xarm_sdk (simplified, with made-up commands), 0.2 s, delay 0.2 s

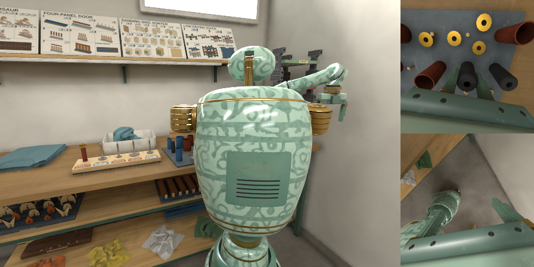R 319 -419 267, 0 0 -100, 0 -100 0, 110. L 656 118 60, 0 0 -100, 30 -96 0, 37. Base. Camera -638 124 445, 96 7 -26, 7 -100 -1
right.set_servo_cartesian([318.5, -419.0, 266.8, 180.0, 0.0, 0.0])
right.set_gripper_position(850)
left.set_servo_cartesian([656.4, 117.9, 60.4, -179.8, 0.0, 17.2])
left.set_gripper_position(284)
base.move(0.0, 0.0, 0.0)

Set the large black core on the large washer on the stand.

right.set_servo_cartesian([318.9, -418.9, 266.6, 180.0, 0.0, 0.0])
left.set_servo_cartesian([656.9, 118.0, 81.6, -179.8, 0.1, 17.2])
left.set_gripper_position(208)
base.move(-0.1, -0.2, 0.0)
